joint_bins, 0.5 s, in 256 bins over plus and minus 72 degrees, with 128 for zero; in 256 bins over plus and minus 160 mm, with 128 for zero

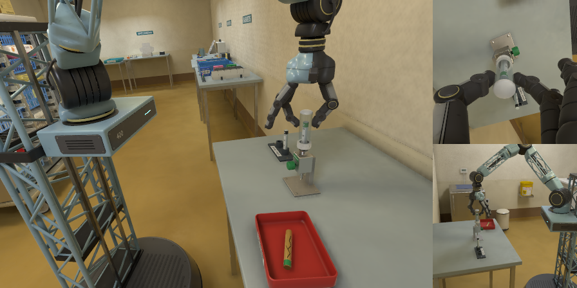R joints 40 40 56 105 -39 57 -138, 699 0 221, 0 0 -100, -99 17 0, 25, tips 0 -26 175, 30 95 177, 0 22 178, -30 94 177. Torso joints 567. Camera 564 -643 462, -16 89 -43, 99 14 -8

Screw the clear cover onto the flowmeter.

132 133 134 128 120 130 103 18 128 128 128 128 128 128 128 128 128 128 128 128 128
